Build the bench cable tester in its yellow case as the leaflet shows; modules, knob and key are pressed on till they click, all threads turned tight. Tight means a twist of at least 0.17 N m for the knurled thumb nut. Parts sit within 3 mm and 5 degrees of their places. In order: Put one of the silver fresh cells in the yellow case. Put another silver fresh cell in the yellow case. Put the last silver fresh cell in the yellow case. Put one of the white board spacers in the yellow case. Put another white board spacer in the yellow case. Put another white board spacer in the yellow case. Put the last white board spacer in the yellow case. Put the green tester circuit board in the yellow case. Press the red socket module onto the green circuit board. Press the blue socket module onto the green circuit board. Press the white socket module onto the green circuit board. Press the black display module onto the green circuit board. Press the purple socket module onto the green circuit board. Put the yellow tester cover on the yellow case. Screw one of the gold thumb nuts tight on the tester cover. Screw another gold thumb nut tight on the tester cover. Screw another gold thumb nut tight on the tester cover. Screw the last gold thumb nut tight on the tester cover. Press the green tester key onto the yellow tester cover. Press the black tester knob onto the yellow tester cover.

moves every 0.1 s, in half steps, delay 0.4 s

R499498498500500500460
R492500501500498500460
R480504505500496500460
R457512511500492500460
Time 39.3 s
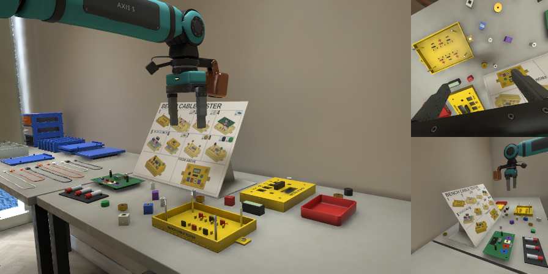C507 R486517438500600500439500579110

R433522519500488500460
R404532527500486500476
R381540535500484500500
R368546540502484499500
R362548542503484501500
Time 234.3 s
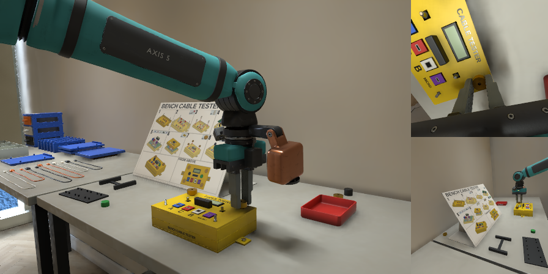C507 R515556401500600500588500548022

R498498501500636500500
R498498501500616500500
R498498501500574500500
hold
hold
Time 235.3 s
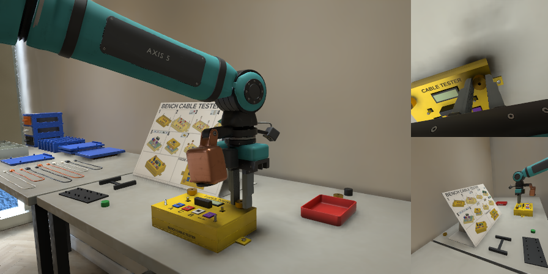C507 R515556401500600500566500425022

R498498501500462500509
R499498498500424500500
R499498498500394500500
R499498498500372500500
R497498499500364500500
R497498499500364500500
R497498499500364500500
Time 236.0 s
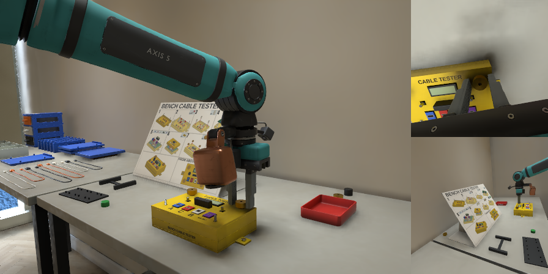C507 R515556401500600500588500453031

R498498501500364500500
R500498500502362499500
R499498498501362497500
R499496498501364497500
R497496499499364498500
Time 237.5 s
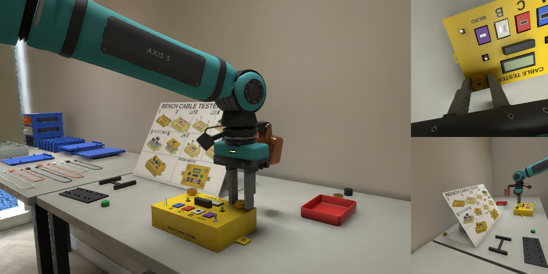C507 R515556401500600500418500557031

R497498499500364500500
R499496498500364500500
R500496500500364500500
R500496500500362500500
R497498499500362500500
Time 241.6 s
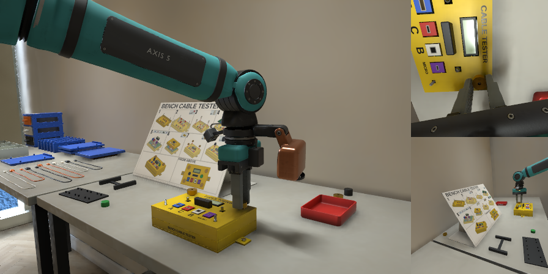C507 R515556401500600500570500572024

R498498501500638500500
R498498501500638500500
R498498501500616500500
R498498501500574500500
hold
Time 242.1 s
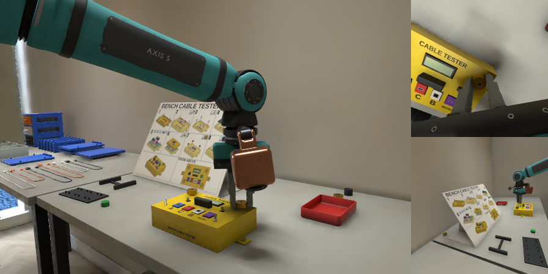C507 R515556401500600500598500479024

hold
hold
hold
R498498501500484500510
R498498501500462500507
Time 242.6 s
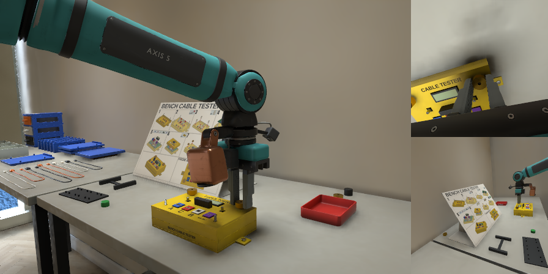C507 R515556401500600500567500426024

R500498500500424500500
R499498498500392500500
R499498498500370500500
R497496499500364500500
R497496499499362498500
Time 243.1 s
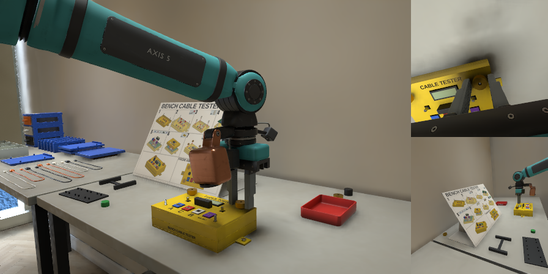C507 R515556401500600500579500439031

R497496499501362497500
R497498499502362499500
R497498499500362500500
R500498500500362500500
R500498500499362498500
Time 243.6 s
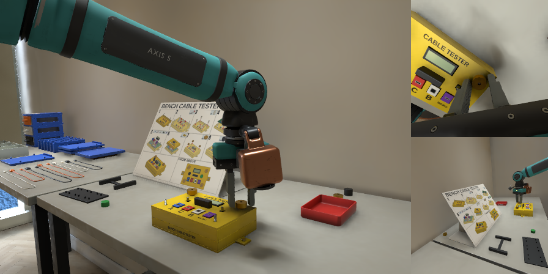C507 R515555401500600500595500532031

R500498500502362499500
R497498499500364500500
R497498499500364500500
R497498499499362498500
R497498499502362499500
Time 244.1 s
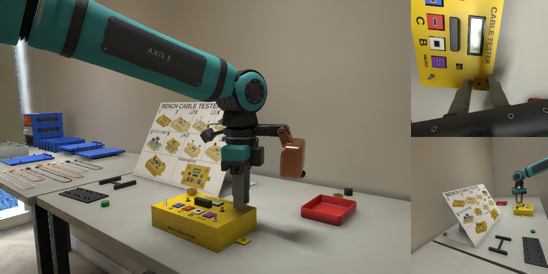C507 R515556401500600500512500599031

R497496499502362499500
R499496498500376500500
R499496498500416500500
hold
hold
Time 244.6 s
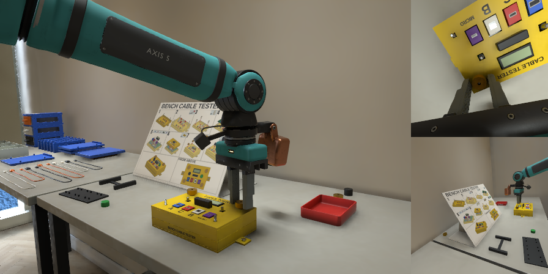C507 R515556401500600500429500570031

hold
R498498501
R498498501500506500485
R498498501500520500500
R497498499500542500500
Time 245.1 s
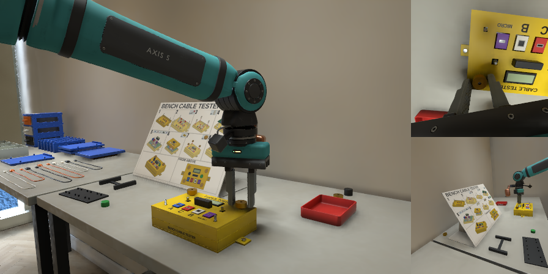C507 R515555401500600500408500540031

R497498499500574500500
R497498499500602500500
R497498499500618500493
R497498499500624500504
R497498499500624500500
R497498499500624500500
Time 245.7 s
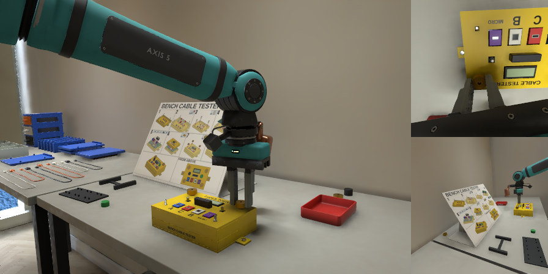C507 R515555401500600500423500564022

R497498499500624500500
R497498499500624500500
R498498501500624500500
R498498501500612500500
R498498501500576500500
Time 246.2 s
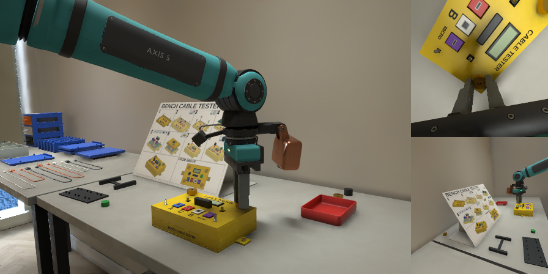C507 R515555401500600500503500600022

hold
hold
hold
R498498501500546500500
R498498501500590500500
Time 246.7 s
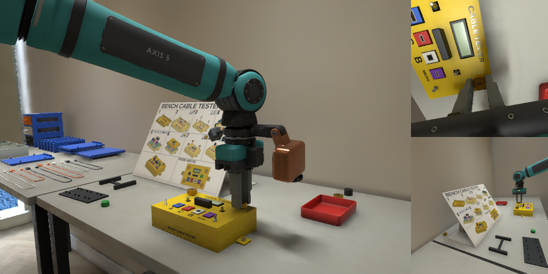C507 R515555401500600500571500570022

R500498500502626499500
R499498498502628499490
R499498498500592500490
hold
hold
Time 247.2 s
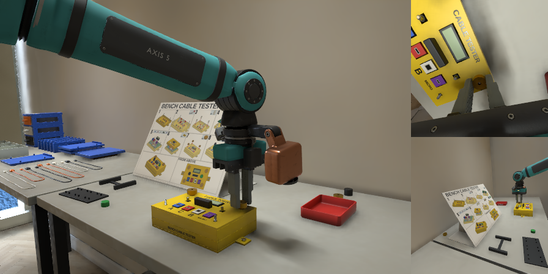C507 R515555401500600500589500545024

hold
hold
R498498501500500500504
hold
hold
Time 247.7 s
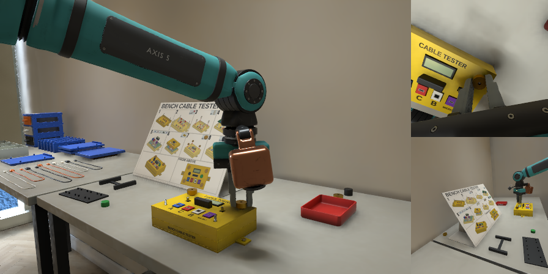C507 R515555401500600500600500497022

R500498500500500500510
R500498500500500500509
R499498498
hold
R497492499
R497484499
R503476503
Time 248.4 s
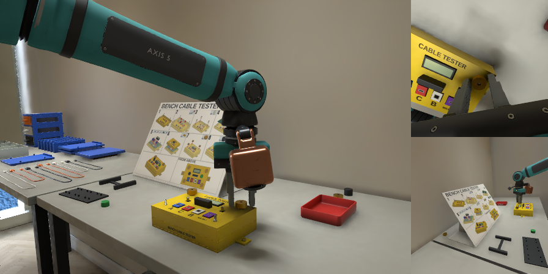C507 R515555401500600500600500497031

R513474508502498499500
R534476520500488500505
R559482535500470500500
R588488552500452500500
R610494565500440500500
R623496571502434499500
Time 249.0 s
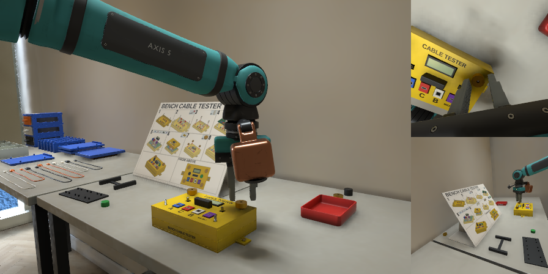C507 R517552402500600500600500498036

R626498575502432499500
R626498575502432499500
R628498574499432498500
R628498576499432498500
R628496576501432497500
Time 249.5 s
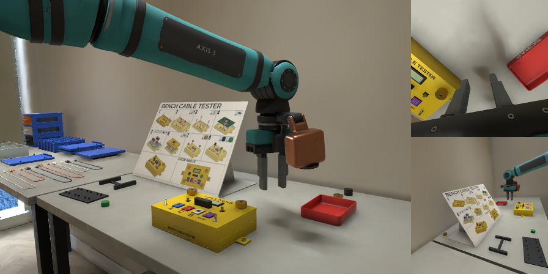C507 R540550415500600500592500539036

R626500575502434499500
R626506575502436499500
R612524565502446499500
R588546552501464497500
R554556532501480497500
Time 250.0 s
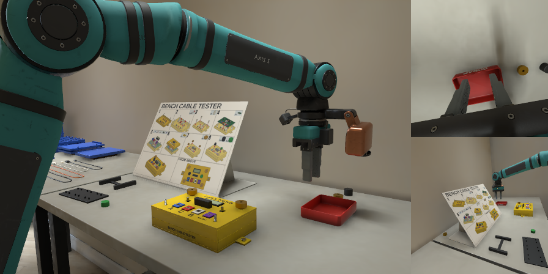C507 R567550431500600500561500579036

R524550515
R506532504
R500516500
hold
hold
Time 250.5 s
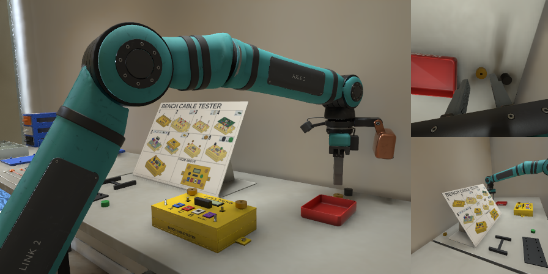C507 R585559442500600500538500592036

hold
hold
R497508499500486500500
R497522499500474500500
R497532499500474500500
R498532501500484500500
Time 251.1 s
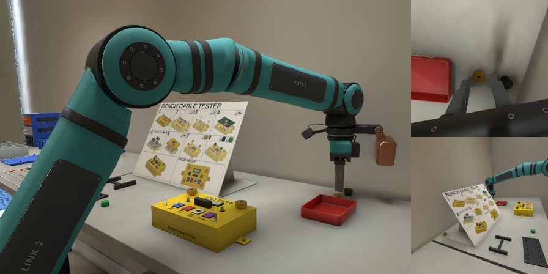C507 R585561442500600500538500592036

R497520499
R497510499500498500480
hold
hold
hold
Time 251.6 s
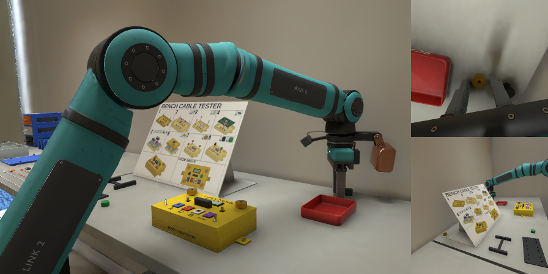C507 R585567442500600500526500597036

R498496501
R498488501500500500492
R497476499
R495462498
R492450494
R481440488500498500500
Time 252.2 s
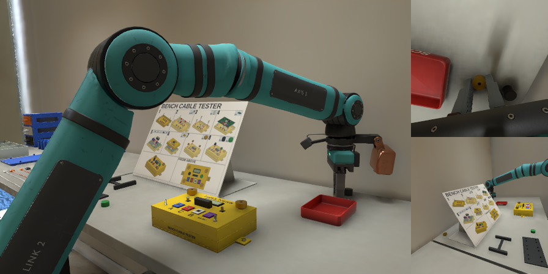C507 R585568442500600500525500597023

R467434480500490500500
R453438470500470500500
R445448464500446500500
R439462460500426500500
R437474459500414500500
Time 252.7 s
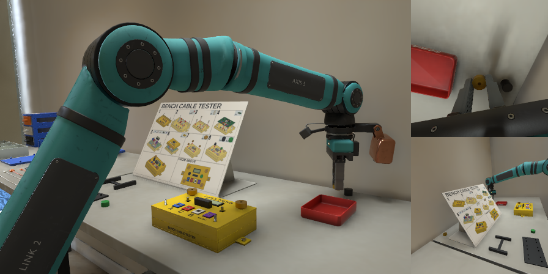C507 R583558440500600500524500597023

R434482455500410500500
R432486456500410500500
R431490454500410500500
R431494454500408500500
R431496454500408500500
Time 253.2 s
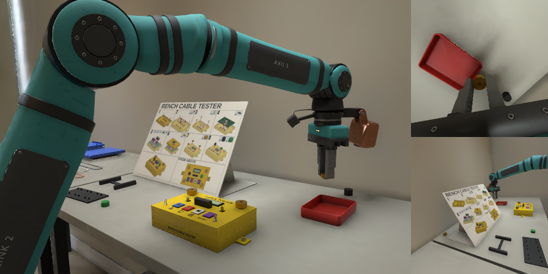C507 R570550432500600500473500596023

R434498455500408500500
R432496456500410500500
R431498454500410500500
R431496454500408500500
R433498454500408500500
